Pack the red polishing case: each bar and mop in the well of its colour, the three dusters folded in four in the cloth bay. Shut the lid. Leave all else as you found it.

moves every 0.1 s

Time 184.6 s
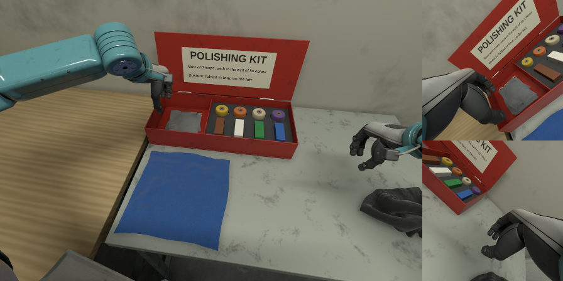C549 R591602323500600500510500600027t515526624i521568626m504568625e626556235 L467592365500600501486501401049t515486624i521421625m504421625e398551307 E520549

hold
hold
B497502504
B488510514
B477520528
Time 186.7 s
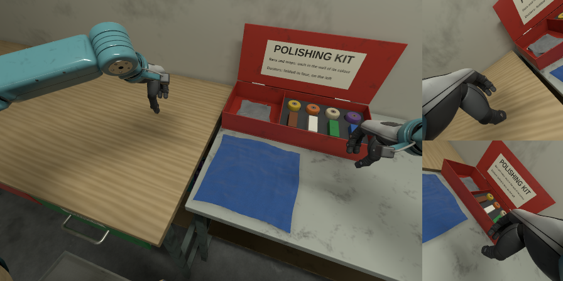C549 R588602326500600500506500600027t515526624i521568626m504568625e626556240 L462592364500600501490501401050t515486624i521421625m504421625e395551304 E518549

E426511
E429510
E453507
hold
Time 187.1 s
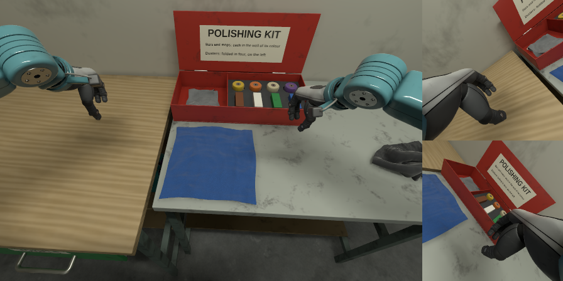C552 R557601347500600500478500597027t515526624i521568626m504568625e617555275 L426591348500600501518501402050t515486624i521421625m504421625e378550271 E502551

hold
hold
hold
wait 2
R496501499t500499500i500501500m500501500 L505503499500501500500
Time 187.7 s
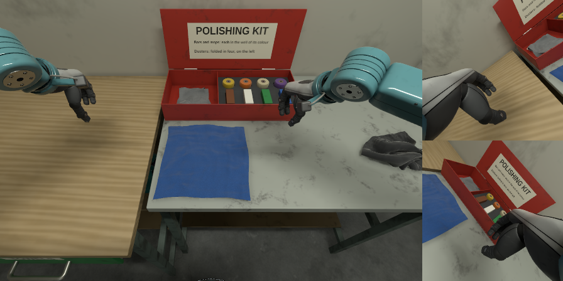C552 R553601349500600500475500597027t515526624i521568626m504568625e616555278 L422591346500600501521501402050t515486624i521421625m504421625e377550267 E500552

R492504497500501500500t500497500i500503500m500502500 L512506498500502500500
R485507494500503500500 L522512496500504500500
R480510492500504500500m500502500 L531516494500505500500
R475512490500504500500t500497500i500503500m500503500 L537519493500506500500
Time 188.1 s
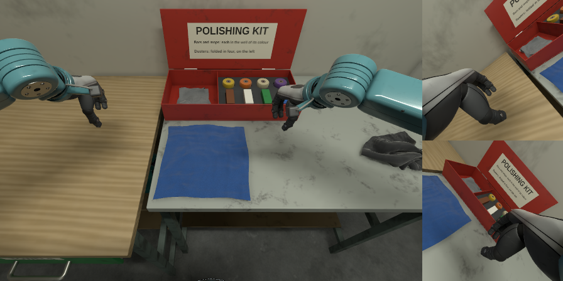C552 R548604347500600500478500598032t515523624i521570626m504570625e613557280 L431596344500600501516501401050t515486624i521421625m504421625e379553270 E500552

R474512489500504500500t500498500i500502500 L538520492499507500500
R474512490500505500500t500495500i500504500m500505500 L539520492499507500500
R474512490500505500500t500498500i500502500m500502500 L539520492500507500500
R474513490500505500500t500495500i500505500m500505500 L539520493500507500500e518512515
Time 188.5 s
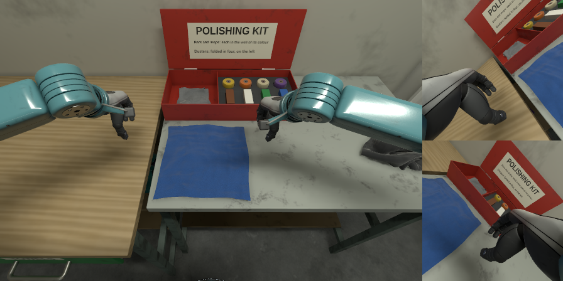C552 R537609342500600500485500599039t515520624i521574626m504575625e606562285 L447604341500600500507500400050t515486624i521421625m504421625e386559276 E500552

R476513490500504500500t500498500i500502500m500501500 L538520493500507500500e519511515
R480515492500504500500t500495500i500505500m500504500 L537522493500507500500
R483516493500503500500i500503500m500503500 L534524493500507500500
R487517495500502500500 L525523495
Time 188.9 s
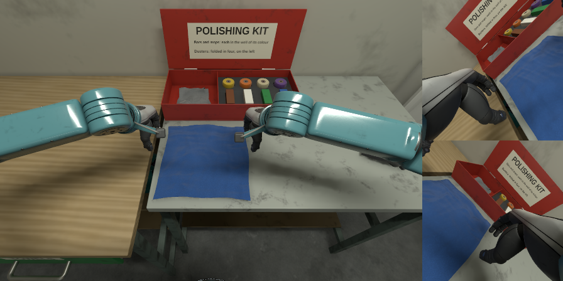C552 R528615339500600500490500600048t515516624i521578626m504578625e599568287 L462613338500600500497500400050t515486624i521421625m504421625e394564282 E500552

R490517496e492507502 L516520496500502500500
R493518497500501500500 L510519498
R495518498 L508520498500501499500
R497519498 L506521498
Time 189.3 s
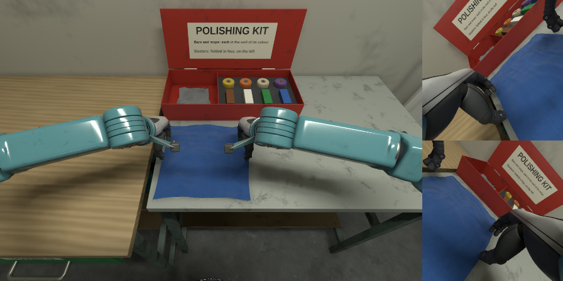C552 R525622337500600500492500600050t515515624i521579626m504579625e596571288 L467621337500600500495500400050t515486624i521421625m504421625e398569283 E500552

R497517499 L505519498500501500500
R498513499500501500500 L504514499
R498509500 L502509500
L501505500
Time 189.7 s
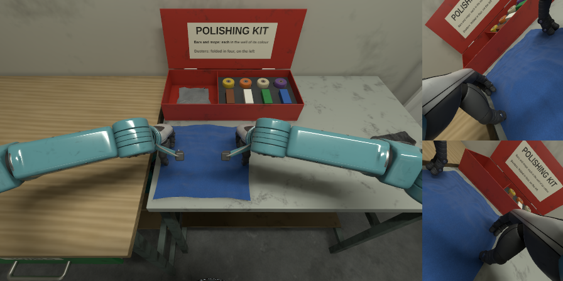C552 R524628337500600500493500600050t515515624i521579626m504579625e595574287 L469628336500600500494500400050t515486624i521421625m504421625e400572282 E500552

hold
hold
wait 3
R501500500
hold
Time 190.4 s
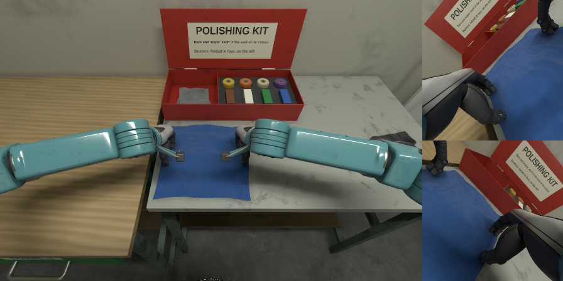C552 R524628337500600500493500600050t515515624i521579626m504579625e595574287 L469628336500600500494500400050t515486624i521421625m504421625e400573282 E500552

hold
hold
L500501500
R500501500
R500503500 L500503500
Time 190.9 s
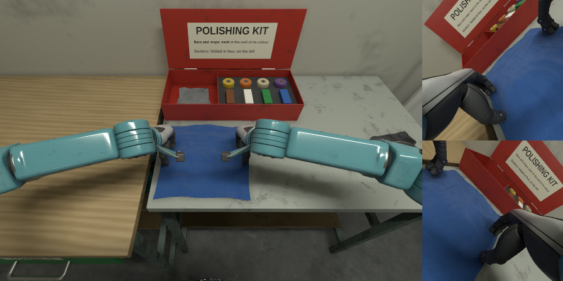C552 R524628337500600500493500600050t515515624i521579626m504579625e595574287 L469628337500600500494500400050t515486624i521421625m504421625e400573282 E500552

R500504500 L500504500
R500505500 L500505500e500498501
R500505500 L500504500
L500503500
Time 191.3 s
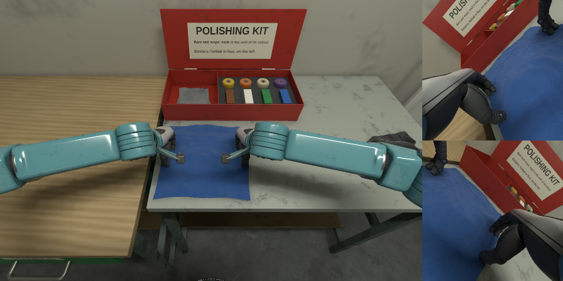C552 R524630337500600500493500600050t515515624i521579626m504579625e594575286 L469630337500600500494500400050t515486624i521421625m504421625e400573282 E500552

R500502500
L500501500
hold
Rt501500500
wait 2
L500501500m501500500
Rt500502500i500498500m500498500 L500502500t500498500i500502500m501502500
R500502500t501507500i500496500 Lt501494500i500503500m500502500
Rt501514498i500491499m500496499 Lt501488499i500507499m500503499
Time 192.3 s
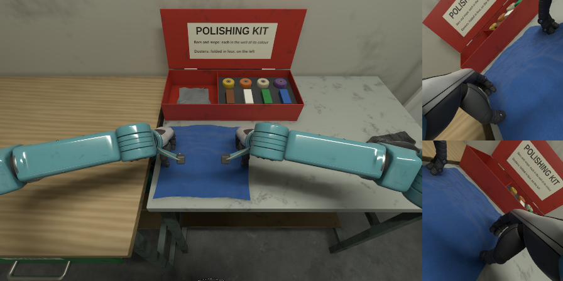C552 R524631337500600500493500600047t515516624i521578626m504578625e594575286 L469631337500600500494500400047t515484624i521422626m504422625e400573282 E500552

Rt501518497i500489498m500494499 Lt501485498i500509499m500504499
Rt501512498 Lt501490499i500507499m500504500
R500501500t500505499m500496500 Lt500493499i500505499m500504500
Rt500499501i500499501m500497501 Lt500499500i500503500m500503500
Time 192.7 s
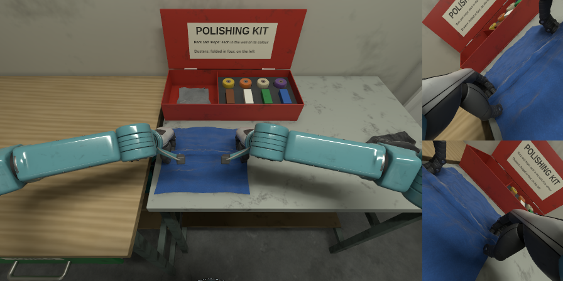C552 R524631337500600500493500600024t516531622i521567624m504573624e594575286 L469631337500600500494500400028t516471623i521430624m504426624e400573282 E500552

Rt499497501i500501501 Lm500503500
Rt499495502i500503501m500500501 Lt500502501
Ri500502500 Lt500498500i500503500m500503500
Rt500495501i500502501m500499501 Lt500496499i500504499m500503500
Rt500498500m500501500 Lt501490498i500507499m500505500
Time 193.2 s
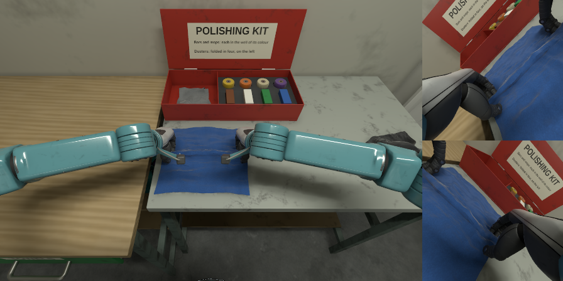C552 R524631337500600500493500600028t515527624i521570625m504571625e594575286 L469631337500600500494500400022t516470623i521434624m504431624e400573282 E500552

Rt500505499i500497500m500499500 Lt501489497i500508498m500505499
Rt501513497i500492498m500497499 Lt500493498i500505499
Rt501516496i500490497m500495499 Lt499511503i500494502m500498502
Rt501514497i500491498m500495499 Lt499510503i500494502m500497501
